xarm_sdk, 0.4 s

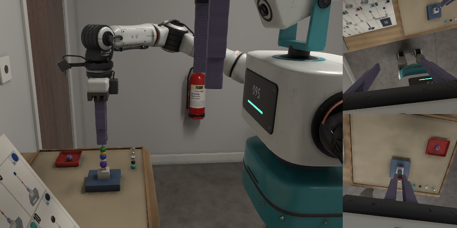R 498 -150 145, 0 0 -100, 7 -100 0, 14. L 278 126 370, 0 0 -100, 0 -100 0, 128. Base. Camera 361 628 453, -5 -95 -29, -100 5 2
right.set_servo_cartesian([498.0, -150.4, 145.2, -179.9, -0.2, 4.0])
right.set_gripper_position(93)
left.set_servo_cartesian([277.5, 126.2, 370.4, 179.9, 0.1, 0.0])
left.set_gripper_position(850)
base.move(0.0, 0.0, 0.0)

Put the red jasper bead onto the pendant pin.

right.set_servo_cartesian([497.9, -150.6, 133.3, -179.9, -0.3, 4.0])
right.set_gripper_position(193)
left.set_servo_cartesian([277.5, 126.3, 370.4, 179.9, 0.1, 0.0])
base.move(-0.2, 0.0, 0.0)
